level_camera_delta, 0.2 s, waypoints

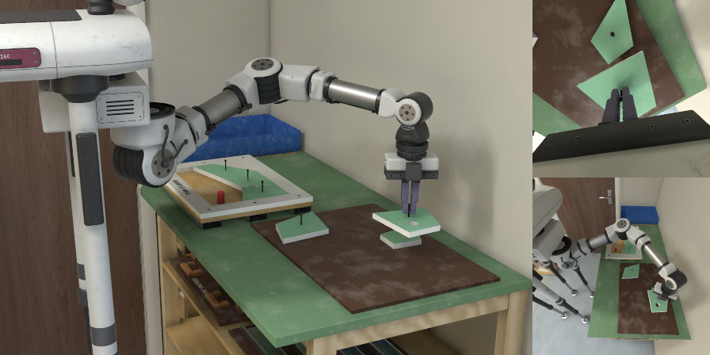R 313 604 1636, 1 100 2, 100 -1 -2, 6. Base. Camera 729, 0 31 95, 100 1 0

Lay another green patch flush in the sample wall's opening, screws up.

R456499534499501501494 B500500500
